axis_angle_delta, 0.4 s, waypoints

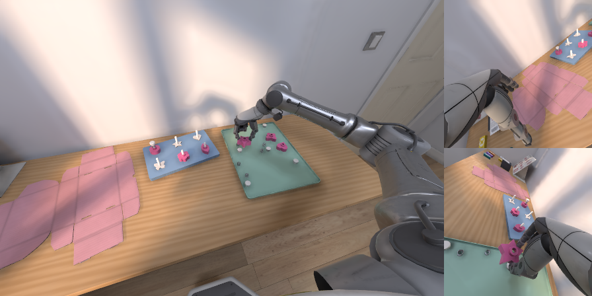R 633 -250 123, -1 -1 -100, 37 93 -1, 21, tips 14 22 134, 16 69 135, 7 48 68, -11 46 60. L 380 500 325, 0 0 -100, -100 0 0, 104, tips 9 10 133, 25 -112 135, 7 -113 135, -11 -113 131. Base. Head -15 44. Camera 133 -21 596, 69 -18 -70, -26 -97 0

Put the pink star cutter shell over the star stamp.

right position: 7.3 13.0 0.0; rotation: -0.31 0.17 -0.94 0.6; gripper: 0.6; thumb: 0.1 1.2 -0.2; index: 0.2 -1.0 -0.3; middle: 0.0 0.0 0.0; ring: 0.0 0.0 0.0
left position: 0.0 0.1 0.0; rotation: -0.61 -0.78 -0.13 0.1
base: 0.0 0.0 0.0
